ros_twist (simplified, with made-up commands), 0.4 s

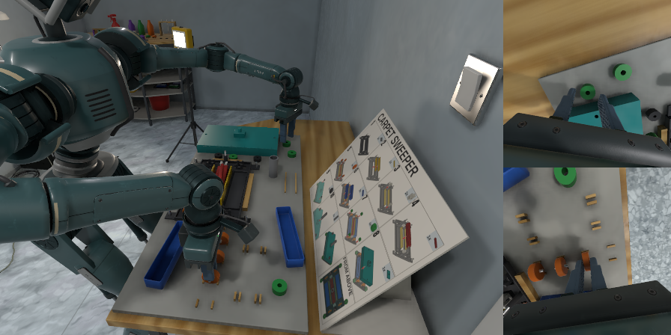R 423 -300 50, 0 0 -100, 0 -100 0, 13. L 564 293 48, 0 0 -100, -50 -87 0, 42. Base. Camera 553 -662 543, -10 83 -55, 99 12 0

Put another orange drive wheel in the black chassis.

right_twist: {linear: {x: 0.000, y: 0.000, z: 0.015}, angular: {x: 0.00, y: 0.00, z: 0.00}}
right_gripper: {position: 0.000}
left_twist: {linear: {x: 0.000, y: 0.000, z: 0.000}, angular: {x: 0.00, y: 0.00, z: 0.00}}
left_gripper: {position: 0.042}
cmd_vel: {linear: {x: 0.000, y: 0.000}, angular: {z: 0.000}}
